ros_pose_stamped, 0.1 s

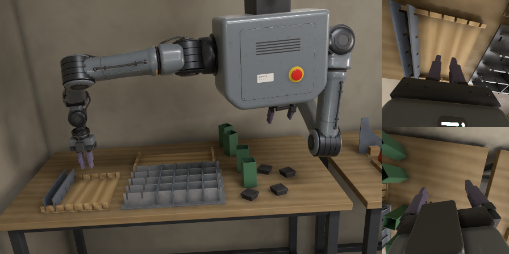R 408 -209 169, 43 4 -90, 15 -99 2, 94. L 305 651 115, 0 0 -100, -18 -98 0, 24. Base. Camera -1113 415 742, 93 -13 -34, -17 -98 -8
right_pose: {position: {x: 0.4077, y: -0.2093, z: 0.1695}, orientation: {x: -0.972, y: -0.074, z: -0.223, w: 0.005}}
right_gripper: {position: 0.0940}
left_pose: {position: {x: 0.3051, y: 0.6514, z: 0.1146}, orientation: {x: 0.996, y: -0.089, z: 0.000, w: 0.001}}
left_gripper: {position: 0.0236}
base: {forward: 0.0000, left: 0.0000, turn_left: 0.000}

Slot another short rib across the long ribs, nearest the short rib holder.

right_pose: {position: {x: 0.4077, y: -0.2096, z: 0.1694}, orientation: {x: -0.972, y: -0.074, z: -0.223, w: 0.005}}
left_pose: {position: {x: 0.3053, y: 0.6644, z: 0.1066}, orientation: {x: 0.996, y: -0.089, z: 0.000, w: -0.001}}
base: {forward: -0.0002, left: 0.0000, turn_left: 0.000}
